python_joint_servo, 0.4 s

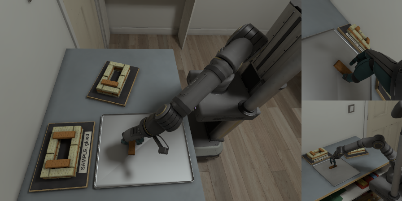R joints -63 33 -24 89 -25 36 65, 491 323 34, 2 0 -100, 100 -5 2, 19, tips 13 17 104, 13 62 106, 6 36 62. Torso joints 469. Base. Camera 472 525 631, -9 -54 -83, -100 7 6
arm.servo_j([-1.091, 0.582, -0.420, 1.548, -0.436, 0.633, 1.142])
arm.gripper.move(0.019)
arm.move_thumb(0.013, 0.017, 0.104)
arm.move_index(0.013, 0.062, 0.106)
arm.move_middle(0.006, 0.036, 0.062)
torso.move(0.469)
base.move(0.000, 0.000, 0.000)

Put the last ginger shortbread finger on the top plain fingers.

arm.servo_j([-1.094, 0.600, -0.421, 1.551, -0.438, 0.616, 1.155])
arm.move_thumb(0.013, 0.017, 0.105)
